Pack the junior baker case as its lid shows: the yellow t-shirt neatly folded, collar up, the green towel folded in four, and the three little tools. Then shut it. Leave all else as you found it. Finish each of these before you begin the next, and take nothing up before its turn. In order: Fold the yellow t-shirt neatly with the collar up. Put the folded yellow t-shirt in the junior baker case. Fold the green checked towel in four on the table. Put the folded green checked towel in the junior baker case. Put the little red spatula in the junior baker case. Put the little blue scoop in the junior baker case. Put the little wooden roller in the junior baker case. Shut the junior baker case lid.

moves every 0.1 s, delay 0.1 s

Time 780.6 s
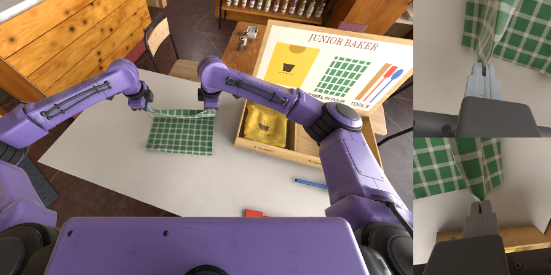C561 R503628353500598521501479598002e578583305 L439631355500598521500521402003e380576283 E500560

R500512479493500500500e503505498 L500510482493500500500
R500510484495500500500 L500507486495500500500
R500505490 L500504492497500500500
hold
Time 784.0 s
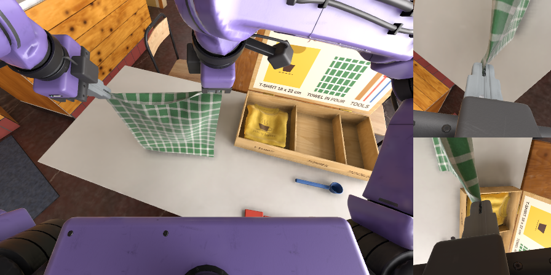C561 R502560316500591541501459591002e583531294 L438565316500591542500542409003e370553263 E500560

R500473485e498480486 L500473485502500500500
R500480489502501500500e498485489 L500480488
R500488494 L500488493
hold
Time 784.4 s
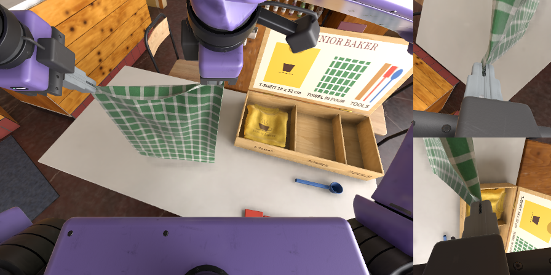C561 R502550311500590544501456590002e582525290 L438555311500590544500544410003e371549262 E500560

hold
hold
hold
hold
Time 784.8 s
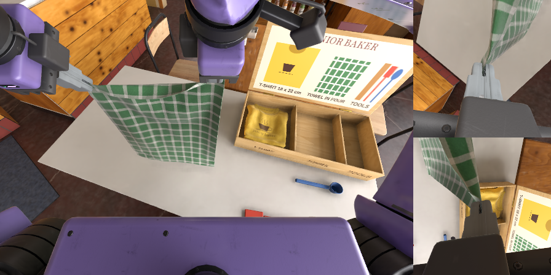C561 R502550310500590544501456590002e582525289 L438555310500590544500544410003e371549262 E500560

hold
hold
hold
hold
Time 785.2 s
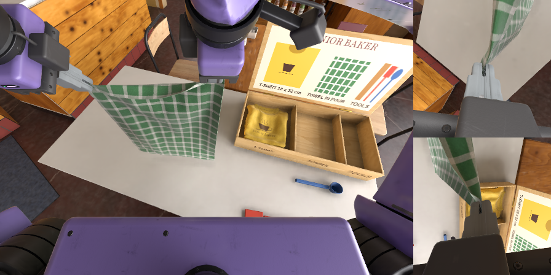C561 R502550310500590544501456590002e582525289 L438555310500590544500544410003e371549262 E500560

hold
hold
hold
hold
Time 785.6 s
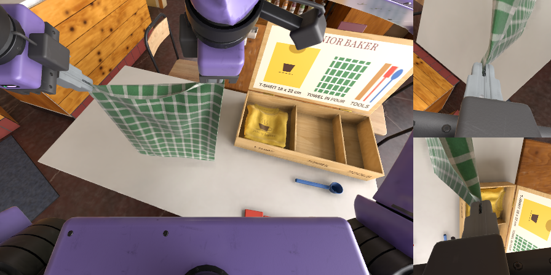C561 R502550310500590544501456590002e582525289 L438555310500590544500544410003e371549262 E500560

hold
hold
hold
hold
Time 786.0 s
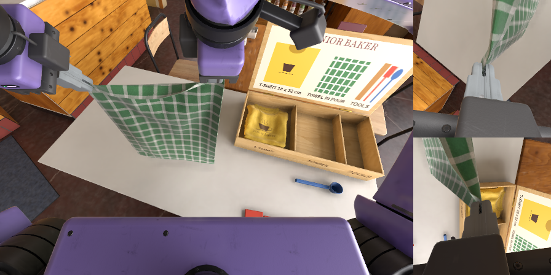C561 R502550310500590544501456590002e582525289 L438555310500590544500544410003e371549262 E500560

hold
hold
hold
hold
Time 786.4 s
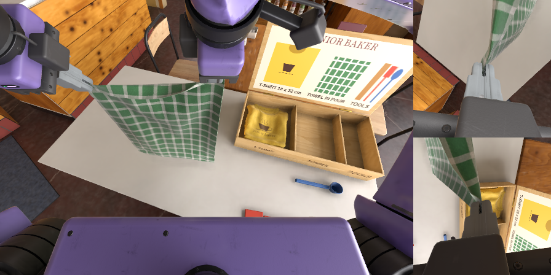C561 R502550310500590544501456590002e582525289 L438555310500590544500544410003e371549262 E500560

hold
hold
hold
hold
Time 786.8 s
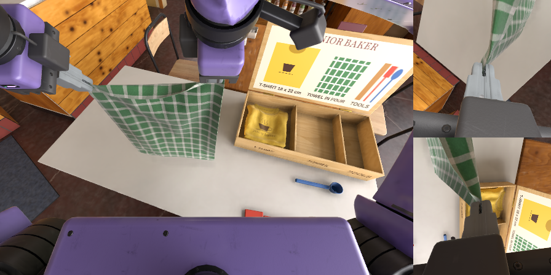C561 R502550310500590544501456590002e582525289 L438555310500590544500544410003e371549262 E500560

hold
hold
hold
hold
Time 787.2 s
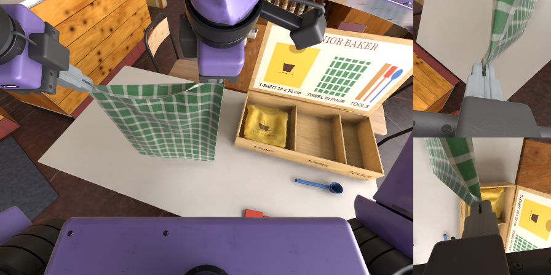C561 R502550310500590544501456590002e582525289 L438555310500590544500544410003e371549262 E500560

hold
hold
hold
hold
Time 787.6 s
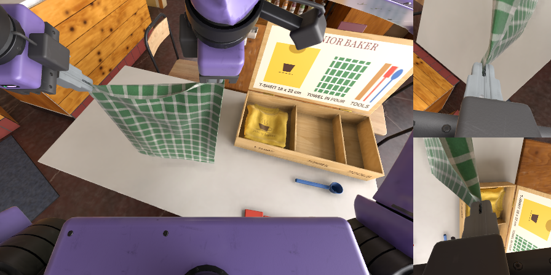C561 R502550310500590544501456590002e582525289 L438555310500590544500544410003e371549262 E500560

hold
hold
hold
hold
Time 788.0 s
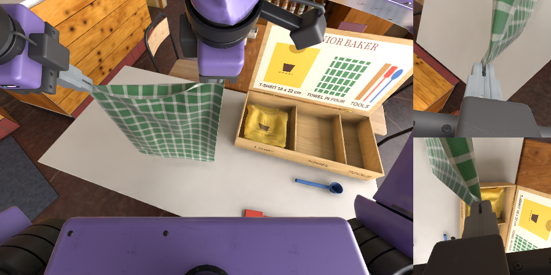C561 R502550310500590544501456590002e582525289 L438555310500590544500544410003e371549262 E500560

hold
hold
hold
R501500506 L500500506
R501500514 L500500514
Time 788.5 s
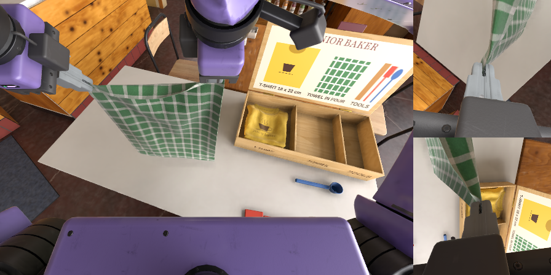C561 R502550311500590544501456590002e582525290 L438555311500590544500544410003e371549262 E500560

R501501524 L500500524
R500501531 L500501531
R500501536e494515513 L500501537
R500501539e493517515 L500501539501500500500
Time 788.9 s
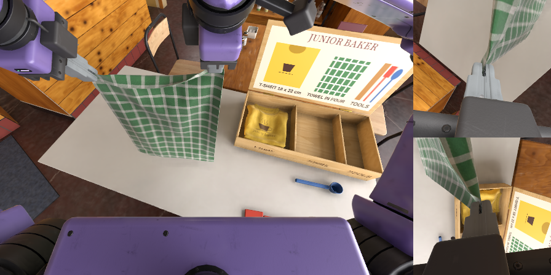C561 R502550321500590543501457590002e581529293 L438555321500590543500543410003e373549267 E500560

R500500541e492518515 L500500541e511504523
R501500541e491516513 L501500541e511505523
R501501541e490516512 L500501541e512505523
R501501541e489516512 L500501541e513504522
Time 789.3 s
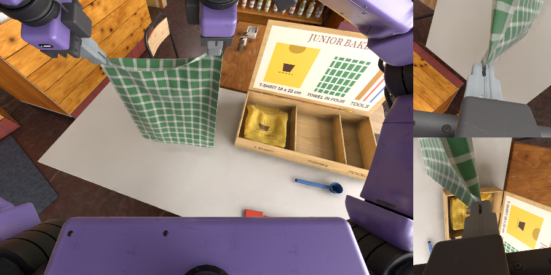C561 R503550335500590543501457590002e578535298 L439555336501590543500543410003e377550275 E500560

R500501541e487515511 L500501541
R500500541e485515511 L500500541
R500500541e484514510 L500500541
R500500541e482515510 L500500541
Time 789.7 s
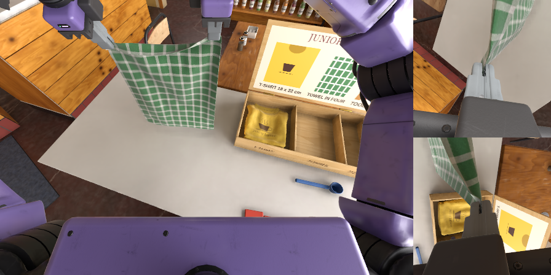C561 R503551350500590543501457590002e573540301 L439555350500590543500543410003e383551283 E500560

R500500539 L500500539
R500501536 L500500536
R500500530 L500499530
R500500522 L501500523
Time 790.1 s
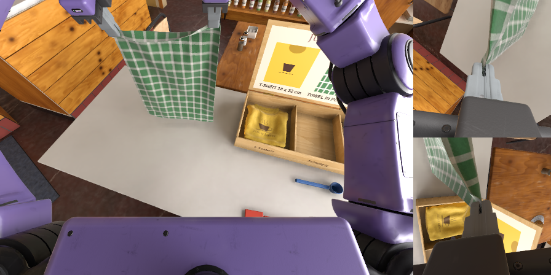C561 R503551363500590543501457590002e566543304 L439556363500590543500543410003e389551289 E500560

R500499512 L501499513
hold
hold
hold
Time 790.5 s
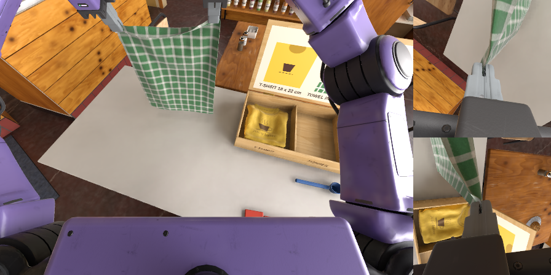C561 R503551367500590544501456590002e564544304 L439556367500590544500544410003e391551291 E500560

hold
hold
hold
L500500500
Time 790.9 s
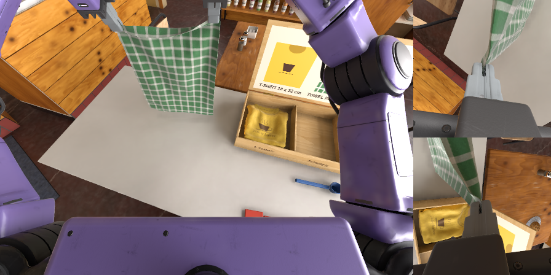C561 R503551367500590544501456590002e564544304 L439556367500590544500544410003e391551291 E500560

hold
hold
hold
hold
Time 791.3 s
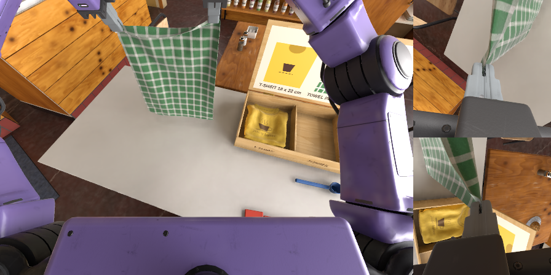C561 R503551367500590544501456590002e564544304 L439556367500590544500544410003e391551291 E500560

hold
hold
hold
R500504496499500500500 L500504496499500500500
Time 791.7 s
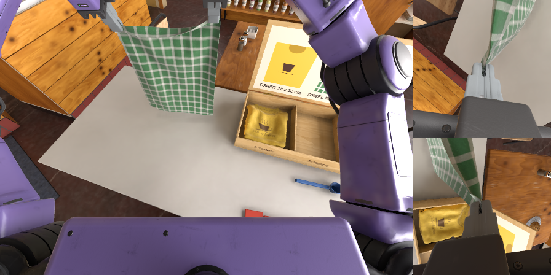C561 R503551367500590544501456590002e564544304 L439556367500590544500544410003e391551291 E500560

R500508492 L500508492
R500514486498500500500e509507502 L500514486498500500500
R500518482497500500500 L500518481497500500500
R500521478495500500500 L500521477495500500500
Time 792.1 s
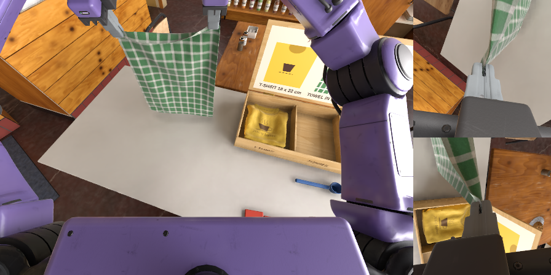C561 R503555362500591542502458591002e567546305 L439560363500591542500542409003e388553289 E500560

R501522476495500500500 L500523475495500500500e487509490
R500523474494500500500 L501522474495500500500e488509490
R500522472494500500500 L500522473495500500500
R500522471494500500500 L500521472494500500500
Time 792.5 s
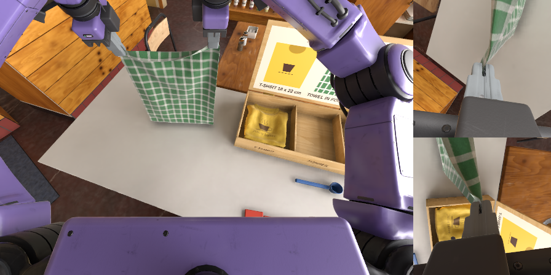C561 R503563353500593536502464593002e573548304 L439568354500593537500537407003e383556284 E500560

R500520471495500500500e512504499 L500521471494500500500
R500521472495500500500e512506499 L500521472494500500500
R500522473494499500500e509506500 L500522473494500500500
R500523474494500500500e509505499 L500523474494500500500
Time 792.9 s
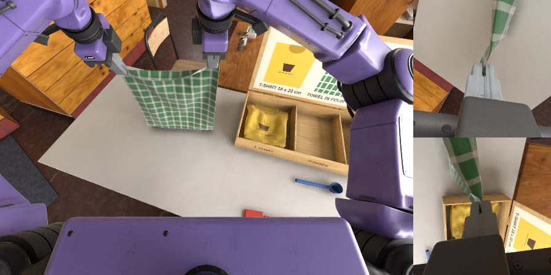C561 R503571343500595531501469595002e578549304 L439576344500595531500531405003e378558280 E500560

R500523474494500500500e509505499 L501523474495500500500
R500523474495500500500e507508500 L501523474495500500500
R500523474495500500500 L500523474494501500500
R500523474495500500500 L500524474494500500500
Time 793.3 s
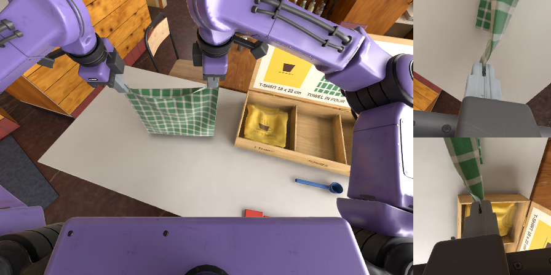C561 R502579334500597525501475597002e581552304 L439584334500597525500525403003e375560275 E500560

R500524475494500500500 L500524475494500500500
R500524475494500500500 L500524475495500500500
R500525475494500500500 L500524475495500500500
R500524475495500500500e504512501 L500525475495500500500
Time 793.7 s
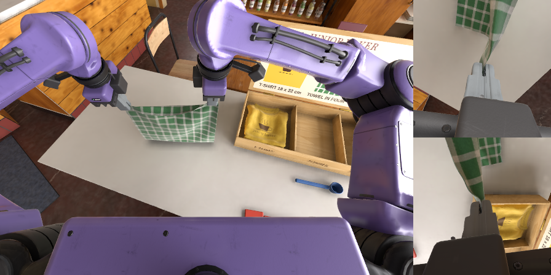C561 R502588325500598518501482598002e583554303 L439593325500598519500519402003e372562270 E500560

R500525476495500500500e502515502 L500525476494500500500
R500525476494500500500 L500525476494500500500
R500526477494500500500 L501525477494500500500
R500526477494500500500 L500526477495500500500
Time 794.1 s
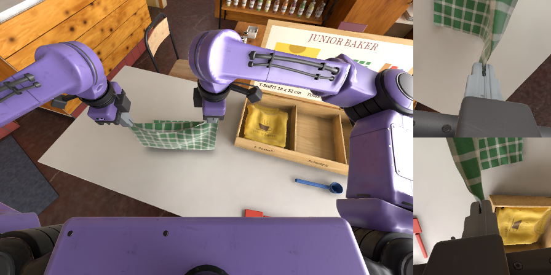C561 R502597316500599512502488599002e585559304 L439602317500599512500512401003e369565266 E500560

R500527477495500500500 L500527477495500500500
R500526477495500500500e502516501 L500527477495500500500
R500527478495499500500e502519501 L501527478495500500500
R500526479495499500500e500519501 L501526479495500500500
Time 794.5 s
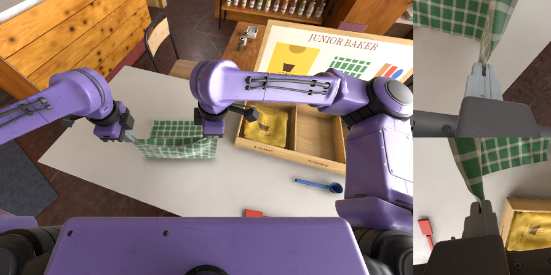C561 R502607308500600506501494600002e585565304 L439612309500600506500506400003e368567262 E500560

R500524482495500500500e500517501 L500524481495500500500
R500520484496500500500 L500520485496500500500
R500516488497500500500 L500515488497500500500
R500509493 L500509493
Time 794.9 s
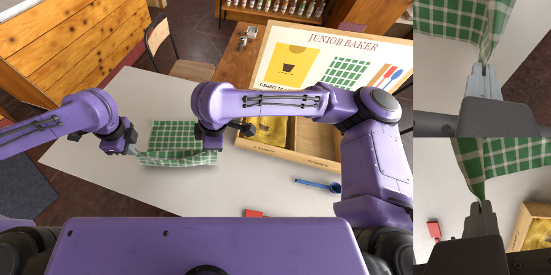C561 R502615302500600501501499600002e586570304 L439620303500600501500501400003e367569259 E500560

R500504497
R500500499499500500500
R500500500
hold
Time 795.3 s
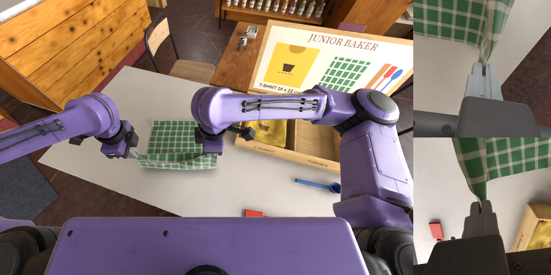C561 R502616302500600500501500600002e585571304 L439621302500600501500501400003e367569258 E500560

hold
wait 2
R500500504 L500499504499500500500
R500500509 L500499509e502504508
R501500515499500500500 L500499515498500500500
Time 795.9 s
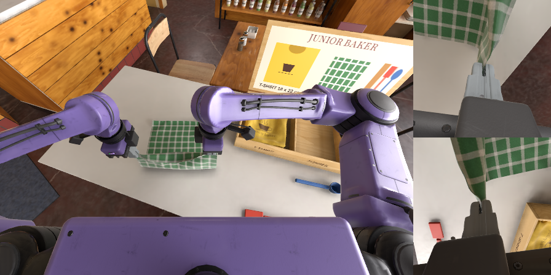C561 R502616303500600500501500600002e585571305 L439620303500600500500500400003e367569260 E500560

R501500519498500500500 L500500519
R500499522 L500500522498500500500
R500500523498500500500 L500500523498500500500
R500502523497500500500e496506501 L500501522497500500500
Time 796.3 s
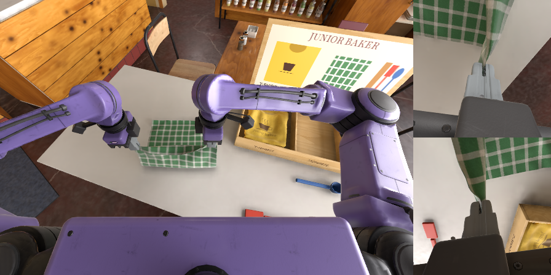C561 R502615310500600497501503600002e585570304 L439620311500600497500497400003e369569265 E500560

R501504523496500500500e496509501 L500503522497500500500e508504516
R501507522496500500500e495511501 L500506521497500500500
R500511522497500500500 L500509521497500500500
R500513521497500500500 L500511520496500500500
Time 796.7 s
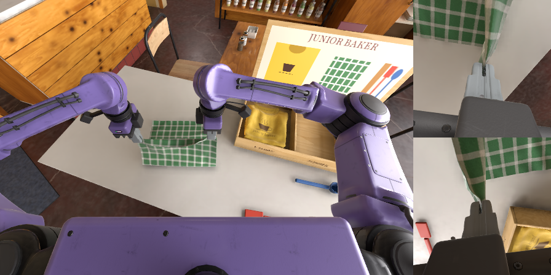C561 R502618318500600492501508600002e583575305 L439622318500600493500493400003e372572271 E500560

R500515520497500500500 L500514519496500500500
R500516520496500500500 L500515519496500500500
R500517520496500500500 L500515519497500500500
R500517520496500500500 L500515518497500500500
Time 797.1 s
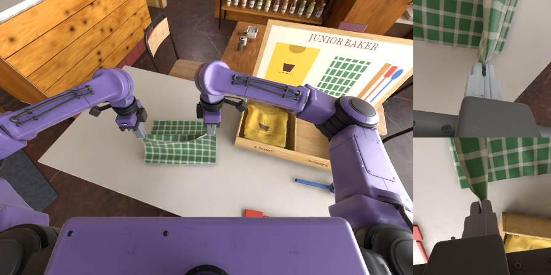C561 R502624326500599487501513599002e581578305 L439627325500599488500488401003e375573277 E500560

R500516520497500500500e492514500 L500514517497500500500
R501516519497500500500 L500514517497500500500
R500515519497500501500 L500513518497500500500
R500516519 L500514518497500500500
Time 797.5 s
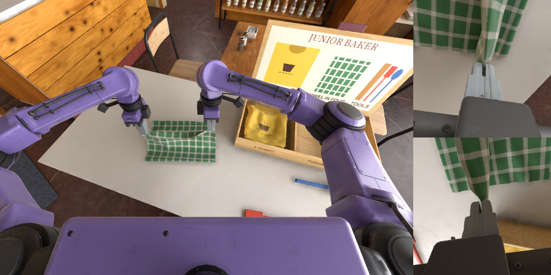C561 R502630333500599483501517599002e578583306 L439633332500599483500483401003e379575282 E500560

R500516519498500500500 L500514517e511510512
R500517518497500500500 L500515516498500500500
R500516518497500500500 L500515516498500500500
R500517518497500500500 L500515516497500500500
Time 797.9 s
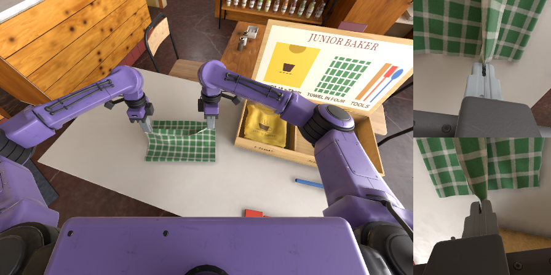C561 R502635340500598479501521598002e573585306 L439638338500598480500480402003e383578286 E500560

R501517518498500500500 L500515516497500500500
R500518517498501500500e485511499 L500515515
R500518516498500500500 L500515514498500500500
R500517515498500500500 L500515513
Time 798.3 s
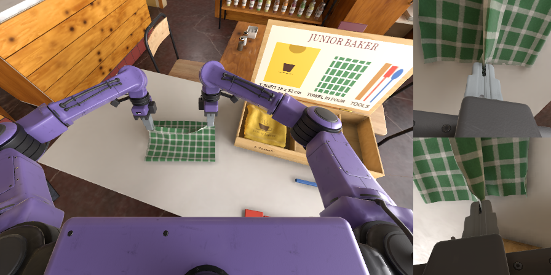C561 R502642346500597476501524597002e568589306 L439644343500597476500476403003e388581290 E500560

R500516514 L500514512498500500500
R500513512499500500500 L500512510
R500511509 L500509507
R500506505 L501505504
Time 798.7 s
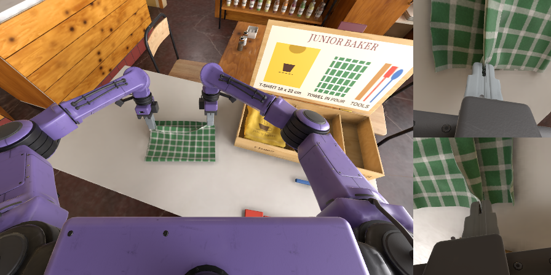C561 R502647350500597474501526597002e562590306 L439648347500597474500474403003e391583293 E500560

hold
hold
hold
R500503501 L500502500
R500505502 L500504502
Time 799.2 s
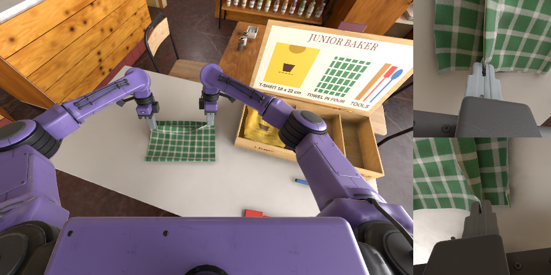C561 R503648351500597474501526597002e562590306 L439649348500597475500475403003e392583293 E500560

R500509504 L500506503e503506501
R500510506 L500507504e505506503
R500512507 L500508505e505507502
R500511509 L500508507
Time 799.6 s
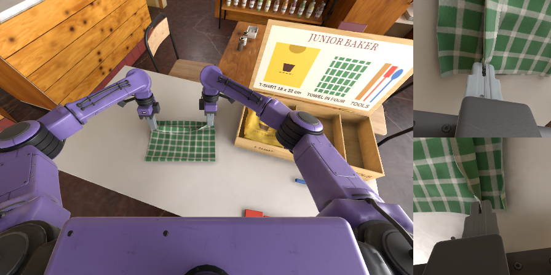C561 R503651353500597474501526597002e560591306 L439651349500597474500474403003e393584294 E500560

R500511510 L500507508
R500509510 L500506508
R500507509 L500504507
R500505507 L500503505
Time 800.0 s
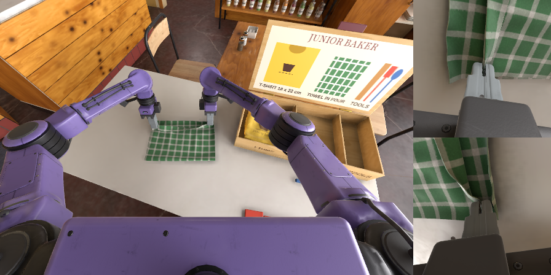C561 R503655357500597474501526597002e554592305 L439654352500597474500474403003e396586295 E500560

R500503504 L500502503
hold
hold
hold
hold
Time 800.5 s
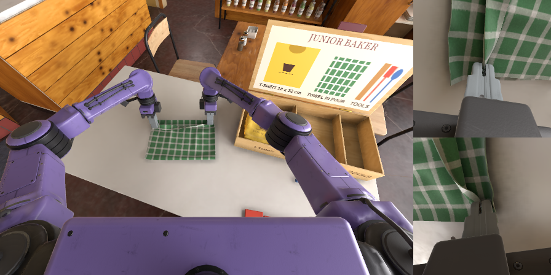C561 R503656358500597474501526597002e553591305 L439654353500597475500475403003e396586296 E500560

L500499500500500500540
L500499500500500500540
L500500500500500500540
L500500500500500500513
hold
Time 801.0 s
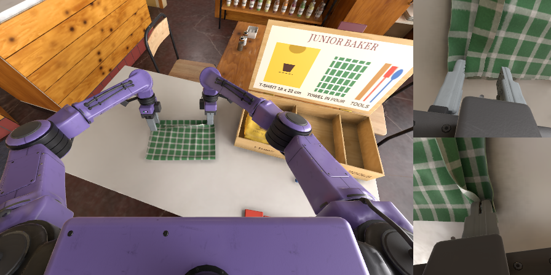C561 R503656358500597474501526597002e553591305 L439654353500597475500475403043e396586296 E500560

hold
hold
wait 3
L502496499502500500500
L504491497506500500500
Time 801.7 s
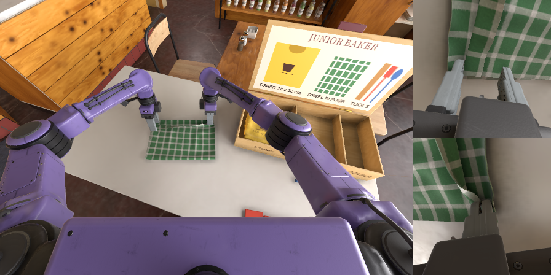C561 R503656358500597474501526597002e553591305 L439654352500597475500475403046e396586295 E500560

L507489495510500500500
L510489494512500500500
L516493492511500500500
L519497492510500500500e492504492
